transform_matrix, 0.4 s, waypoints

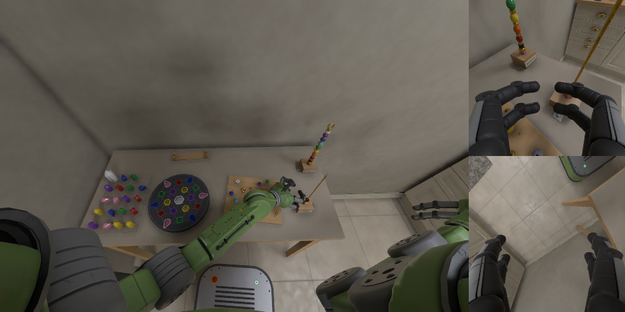R 299 -633 220, 0 0 -100, 51 86 0, 126, tips 18 -74 147, 18 74 147, -18 74 147, -18 -74 147. L 451 -231 95, 48 -70 -53, -82 -57 0, 20, tips 18 18 130, 18 -18 131, -18 -18 131, -18 18 131. Base. Camera 103 3 807, 58 4 -81, 6 -100 0
right matrix: -0.858 0.513 0.000 0.299 0.513 0.858 -0.001 -0.633 0.000 -0.001 -1.000 0.220; gripper: 0.126; thumb: 0.018 -0.074 0.147; index: 0.018 0.074 0.147; middle: -0.018 0.074 0.147; ring: -0.018 -0.074 0.147
left matrix: 0.304 -0.821 0.483 0.451 -0.433 -0.571 -0.698 -0.231 0.849 0.003 -0.529 0.095; gripper: 0.020; thumb: 0.018 0.018 0.130; index: 0.018 -0.018 0.131; middle: -0.018 -0.018 0.131; ring: -0.018 0.018 0.131
base: 0.000 0.000 0.000

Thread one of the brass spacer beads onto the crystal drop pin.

right matrix: -0.858 0.513 -0.001 0.300 0.513 0.858 0.000 -0.633 0.001 -0.001 -1.000 0.219
left matrix: 0.273 -0.856 0.440 0.524 -0.453 -0.518 -0.726 -0.191 0.849 -0.001 -0.529 0.088; thumb: 0.018 0.019 0.130; ring: -0.018 0.019 0.130
